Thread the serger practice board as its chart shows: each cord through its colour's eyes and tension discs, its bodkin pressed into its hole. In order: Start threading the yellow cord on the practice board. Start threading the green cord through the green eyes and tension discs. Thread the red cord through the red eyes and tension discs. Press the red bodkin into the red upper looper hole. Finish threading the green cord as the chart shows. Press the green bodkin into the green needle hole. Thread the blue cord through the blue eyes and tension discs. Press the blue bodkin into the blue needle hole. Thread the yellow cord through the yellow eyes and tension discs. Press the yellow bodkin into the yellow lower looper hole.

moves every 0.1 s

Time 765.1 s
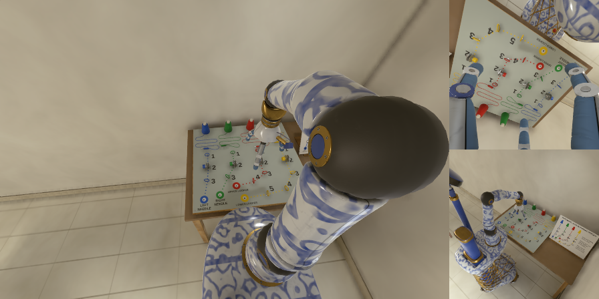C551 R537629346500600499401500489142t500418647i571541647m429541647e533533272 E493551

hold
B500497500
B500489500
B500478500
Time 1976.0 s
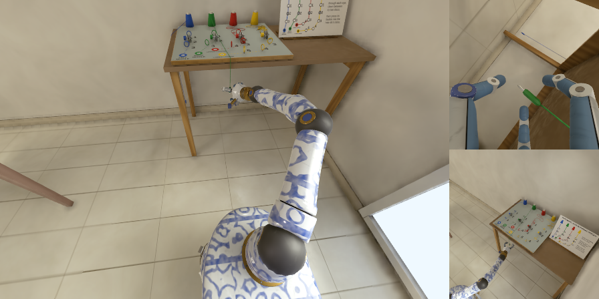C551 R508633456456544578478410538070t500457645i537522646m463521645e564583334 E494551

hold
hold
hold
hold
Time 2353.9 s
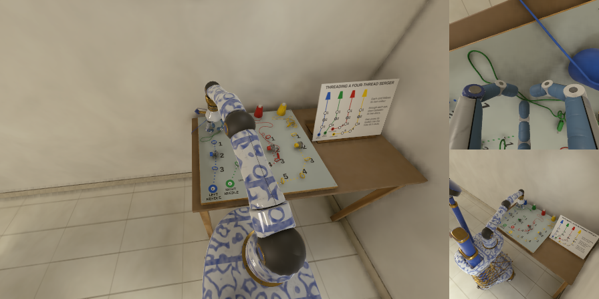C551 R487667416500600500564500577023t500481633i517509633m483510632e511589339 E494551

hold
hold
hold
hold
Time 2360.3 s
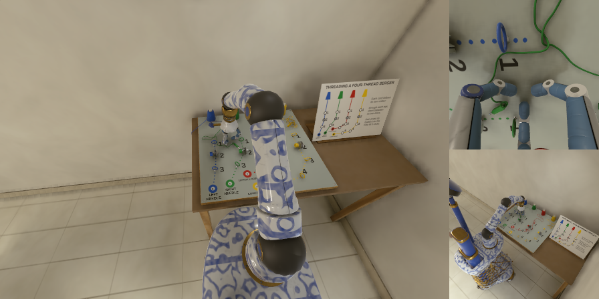C551 R506669398500600500542500591026t500479633i518510633m481511632e524567330 E494551

R500492500
R500498500
R500505500
R500510500
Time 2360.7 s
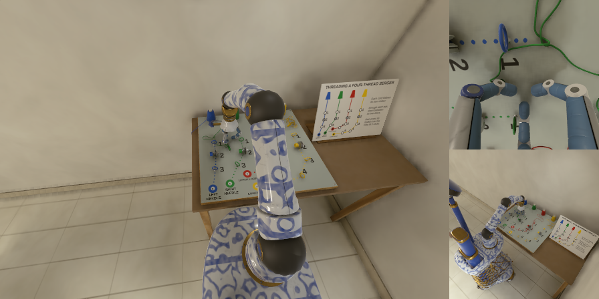C551 R506669399500600500542500591026t500479633i518510633m481511632e524566330 E494551

R500508500
hold
hold
hold
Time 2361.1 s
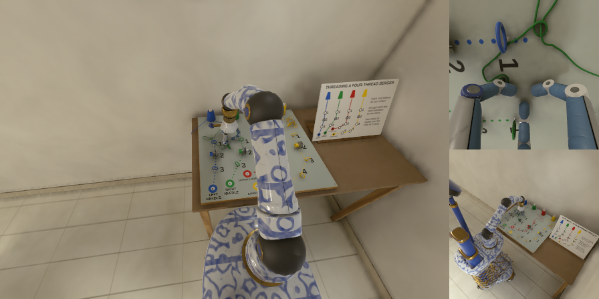C551 R506671398500600500542500591026t500479633i518510633m481511632e524567331 E494551

hold
hold
hold
hold
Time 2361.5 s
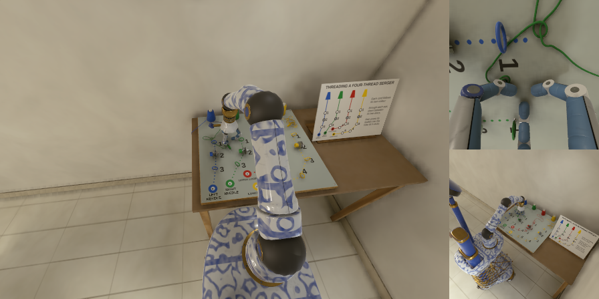C551 R506671398500600500542500591026t500479633i518510633m481511632e524567331 E494551

hold
hold
hold
R500494500
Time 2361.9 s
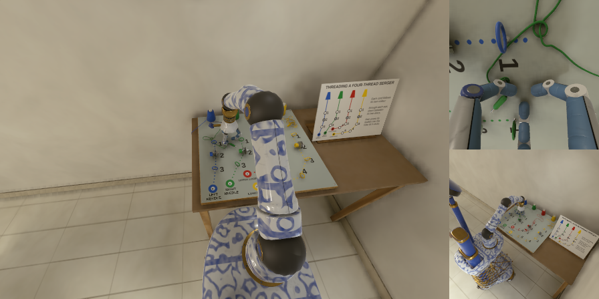C551 R506670398500600500542500591026t500479633i518510633m481511632e524567331 E494551

R500489499500501500500
R500491493500507500500
R500497487500514500500
R500500484500517500500
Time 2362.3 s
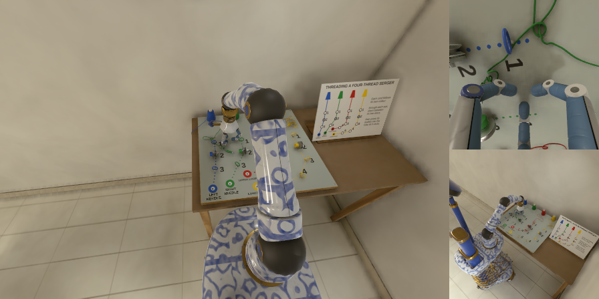C551 R506668395500600500554500584026t500479633i518510633m481511632e524564328 E494551

R500501485500516500500
R499505490499509500500
R500509497500503500500
R500508500
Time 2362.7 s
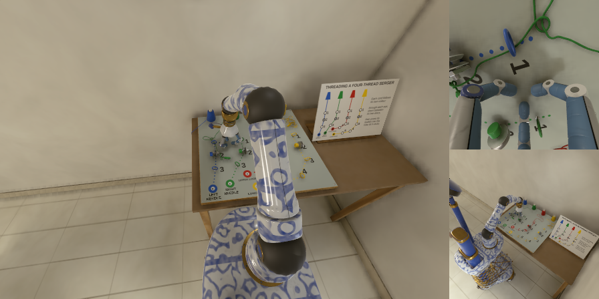C551 R506670391500600500564500577026t500479633i518510633m481511632e522562326 E494551

R500503500500500500500
hold
hold
hold
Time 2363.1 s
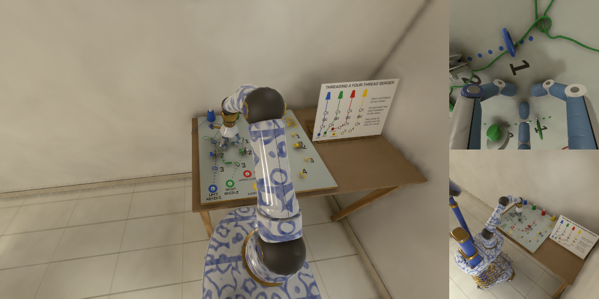C551 R506671391500600500564500577026t500479633i518510633m481511632e522562326 E494551

hold
hold
R500493500
R500489500
